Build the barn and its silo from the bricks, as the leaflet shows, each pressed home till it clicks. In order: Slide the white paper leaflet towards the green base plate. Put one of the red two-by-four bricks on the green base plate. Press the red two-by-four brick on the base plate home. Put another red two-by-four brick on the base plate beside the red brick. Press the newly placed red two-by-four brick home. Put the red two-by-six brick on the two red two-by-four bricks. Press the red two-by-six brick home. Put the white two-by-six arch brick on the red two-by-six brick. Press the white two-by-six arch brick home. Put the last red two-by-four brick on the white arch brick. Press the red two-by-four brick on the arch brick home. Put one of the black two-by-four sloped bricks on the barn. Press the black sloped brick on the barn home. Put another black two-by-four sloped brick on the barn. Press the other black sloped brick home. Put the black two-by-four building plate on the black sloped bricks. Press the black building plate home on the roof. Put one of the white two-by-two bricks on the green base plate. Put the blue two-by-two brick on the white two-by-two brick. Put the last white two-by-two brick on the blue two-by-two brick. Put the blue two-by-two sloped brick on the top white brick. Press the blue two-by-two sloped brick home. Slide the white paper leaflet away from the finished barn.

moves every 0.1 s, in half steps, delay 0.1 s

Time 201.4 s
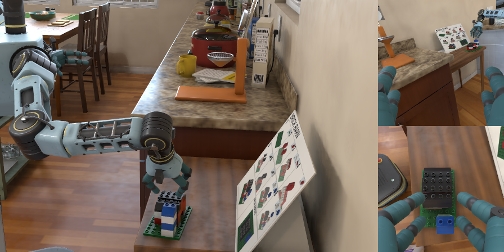C521 R490638516511584553598500478035t518474630i519525631m481525631r481475631e411604507 L385611723575507434434521428112t519566631i519434631m481434631r481566631e308550724

R503444582522498495500t500500501i500501501m500501501r500499501
R504438591525496495500
R504438596525496495500i500505501m500505501r500495501
R503440601528496494500
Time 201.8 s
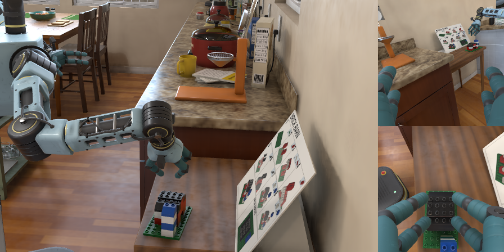C521 R491629529513577562598500480033t518475631i519524631m481524631r481476631e411605507 L385611723575507434434521428112t519566631i519434631m481434631r481566631e308550724

R504446603528496494500t500499500
R502452605531496494500e503510505
R502460602529496496500
R501464597528496494500
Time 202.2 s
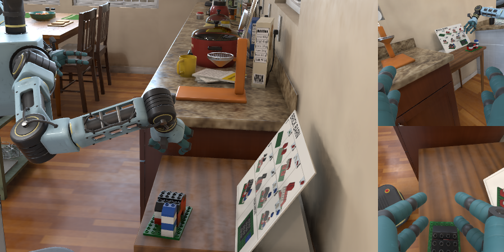C521 R492620547513567573598500482036t518474631i519526631m481526631r481474631e412607508 L385611723575507434434521428112t519566631i519434631m481434631r481566631e308550724

R501472578524498496500
R501480555518498497500
R500488531
hold
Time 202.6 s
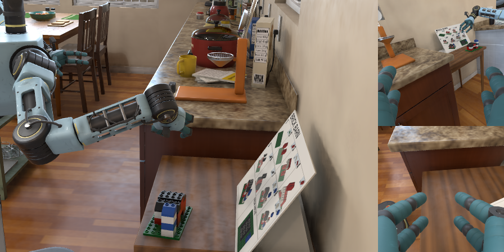C521 R492616559513557581599500484036t518474631i519526631m481526631r481474631e413608509 L385611723575507434434521428112t519566631i519434631m481434631r481566631e308550724

hold
hold
hold
B500498499
B501491497
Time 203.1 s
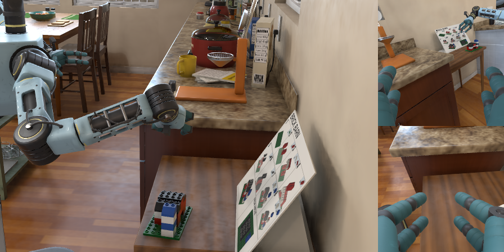C521 R492615560513556582599500484036t518474631i519526631m481526631r481474631e413608509 L385611723575507434434521428112t519566631i519434631m481434631r481566631e308550724

B502482493
R502502494 B504472489
B505463485
B505454482
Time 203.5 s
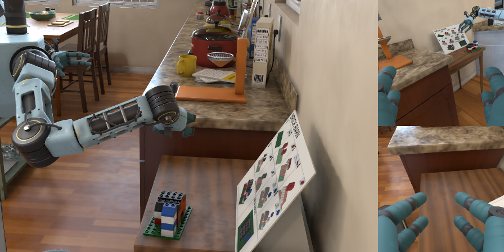C521 R495615550516556581598500481036t518474631i519526631m481526631r481474631e415608498 L392611715573507432432521429112t519566631i519434631m481434631r481566631e316550716

B506447479
B506441476
B507437474
B507434473
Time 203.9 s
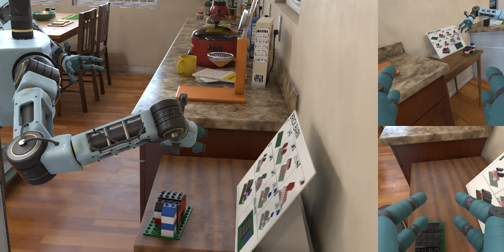C521 R502615521521556580597500475036t518474631i519526631m481526631r481474631e419608473 L410611692569507428428521434112t519566631i519434631m481434631r481566631e335550697

B507432473
B507431473
B507433473
B507436474
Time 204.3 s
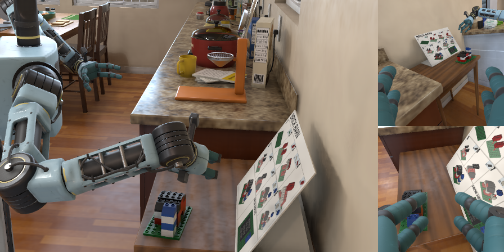C521 R508615484527556578595500467036t518474631i519526631m481526631r481474631e421608443 L430611662563507422423521440112t519566631i519434631m481434631r481566631e356550674

B506440476
B506445479
B505452481
B505460484
